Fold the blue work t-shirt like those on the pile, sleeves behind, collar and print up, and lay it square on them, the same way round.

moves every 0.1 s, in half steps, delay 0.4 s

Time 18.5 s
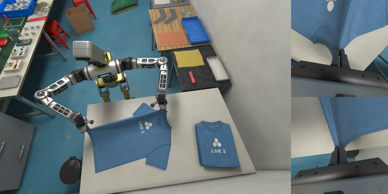C561 R375773324505599486527486405003e311706367 L525773367504599486472515595005e528715446

R512452462489500498500 L512454462490500496500
R510456461489500498500 L512454462490500496500
R512456460490500496500 L513456461490500496500
R513456458491500498500 L513456458490500496500
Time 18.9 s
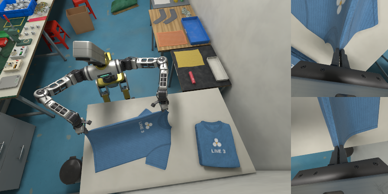C561 R377762316507598479527478406003e313702367 L527762360507597479473522594005e526711443

R513458455490500499500 L514458457491500498500
R513458455489500498500 L514460457491500498500
R514460454490500496500 L514462454490500496500
R514462454490500496500 L514462454491500495500
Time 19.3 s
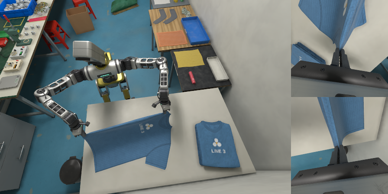C561 R379752308509596472527471408003e317700366 L530752351509595471473530592005e524708438

R513466455491500498500 L513466455493500496500
R510470458491500498500 L512470460491500498500
R511478467493500499500 L511478470
R507484477494500498500 L508484478496500499500
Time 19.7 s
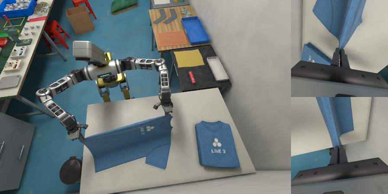C561 R382744299510594466526465410003e321698364 L532744342510593466474536590005e522705432

R503492487 L503492487497500497500
L501496496
hold
hold
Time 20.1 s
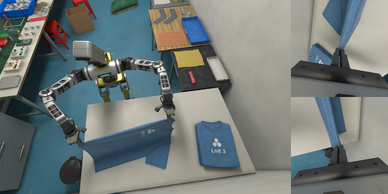C561 R384738290511592461526460412003e328697362 L534738334511591461474540588005e518703425

hold
hold
hold
L502500501
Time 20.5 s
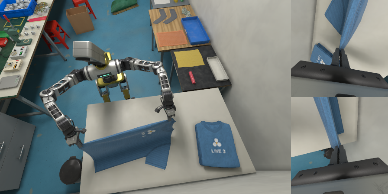C561 R385737289512591460525458413003e329697362 L535737332512591460475542587005e517703424

hold
hold
hold
hold
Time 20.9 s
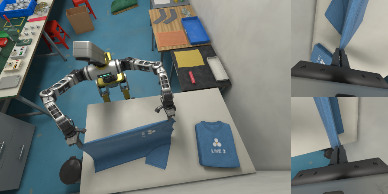C561 R385737289512591460525458413003e328697362 L535737332512591460475542587005e517703424

hold
hold
hold
hold
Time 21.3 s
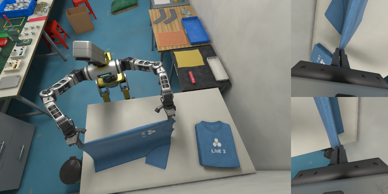C561 R385737289512591460525458413003e328697362 L535737332512591460475542587005e517703424

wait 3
R499506504 L499506504
R498514509499502502500e490496505 L498514509
R497524513e488498505 L497524513
R495530517 L497532516499500502500e514508526
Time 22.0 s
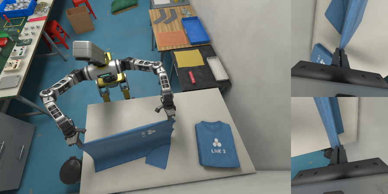C561 R385737289512591460525458413003e328697362 L535737332512591460475542587005e517703424

R493538520 L496538520
R493540523 L493538523
R493540526 L493540526
R492538527 L493540526
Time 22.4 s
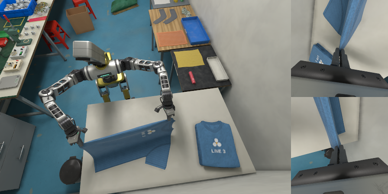C561 R384741291511591460525458413003e327697363 L534741334512591460475542587005e519704426

R491538529 L492538527
R491538529 L491538529
R491538529 L492538530
R489536530 L491536532
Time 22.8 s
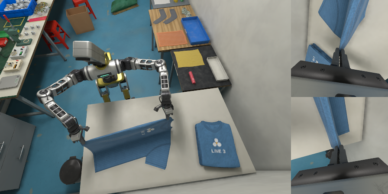C561 R383749296511591460525458413003e321699364 L533749339512591459475542587005e522707433

R491536532 L491536532
R491536532 L491536532
R491536532502500501500 L491536532
R489534533 L489534533502500501500
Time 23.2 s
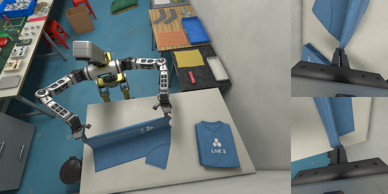C561 R381758303511591460525458413003e315703366 L531758347512591459475542587005e526712441

R489534533e484504510 L491532535
R489534533 L490532536
R488530535 L490534536
R488530535 L491532535e503510530
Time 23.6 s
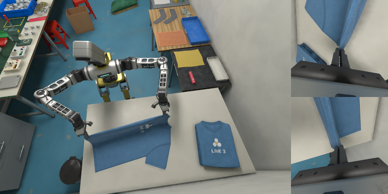C561 R379766310511591460525459412003e310705367 L529766354511591460475542587005e528715448

R488532535502500501500 L491530535e502510528
R490532536 L490530536503500500500e502514531
R490530536 L488530538e501516530
R490528536 L490528536e501516533
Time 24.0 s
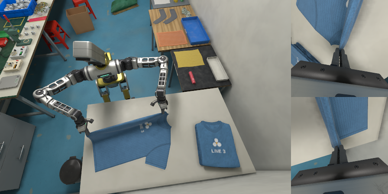C561 R377772317511591460525459413003e307706369 L527773360511591460474541587005e529718453

R488528538 L490528536e498514533
R488528538502500501500 L488528538
R487528539e482524508 L487526539
R487526539e478532510 L488528540503500500500
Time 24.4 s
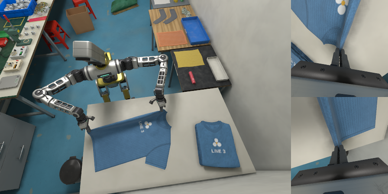C561 R374779325511591461525459412003e304708371 L525779368511591461474540588005e530721460

R487526539501500498500 L488526540
R488526540 L488526540
R488524540502500501500 L488526540502500501500
R487524539 L488524540
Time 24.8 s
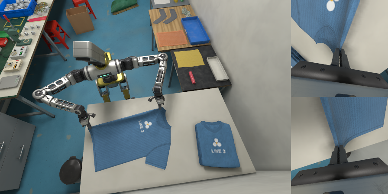C561 R372785333510592462526460412003e301712372 L522785377511592461474540588005e529725467

R487524539 L488522540
R487524542e482526514 L487522542
R487522542502500501500 L487522542
R487520542 L488522540503500500500
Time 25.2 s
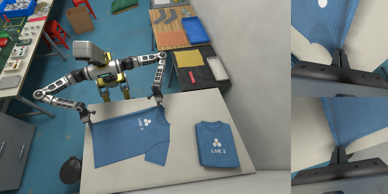C561 R369791342510592462526461412003e297717375 L520791385511592462474539588005e528728475

R488518538 L490520539
R489518533 L490518536
R492514527503500500500 L492514527502500501500
R494510519 L494510519
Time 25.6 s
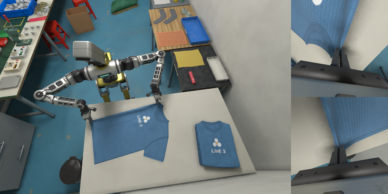C561 R366796352510592463526462411003e293722378 L517796395511592463474539589005e524732486

hold
R499502502 L499502504
hold
L500500500
